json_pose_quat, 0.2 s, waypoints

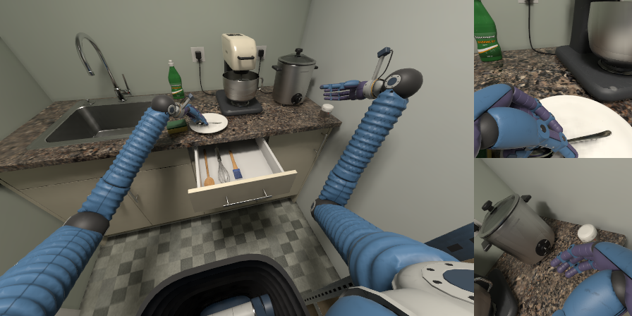R 678 -545 1122, 69 67 -27, 55 -73 -41, 116, tips 15 -27 139, 23 111 142, 6 111 142, -11 111 137. L 847 -41 938, 4 -68 -73, -100 -6 0, 10, tips 17 -24 144, 15 -62 142, 6 -35 81, -8 -31 70. Camera 111 -23 1361, 70 -18 -69, -24 -97 2
{"right": {"position": [0.678, -0.545, 1.122], "rotation": [0.342, -0.785, -0.132, -0.499], "gripper": 0.116, "thumb": [0.015, -0.027, 0.139], "index": [0.023, 0.111, 0.142], "middle": [0.006, 0.111, 0.142], "ring": [-0.011, 0.111, 0.137]}, "left": {"position": [0.847, -0.041, 0.938], "rotation": [0.251, 0.678, -0.638, 0.265], "gripper": 0.010, "thumb": [0.017, -0.024, 0.144], "index": [0.015, -0.062, 0.142], "middle": [0.006, -0.035, 0.081], "ring": [-0.008, -0.031, 0.070]}}

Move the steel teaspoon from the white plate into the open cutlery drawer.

{"left": {"position": [0.847, -0.041, 0.931], "gripper": 0.009, "thumb": [0.016, -0.020, 0.143], "ring": [-0.008, -0.032, 0.070]}}
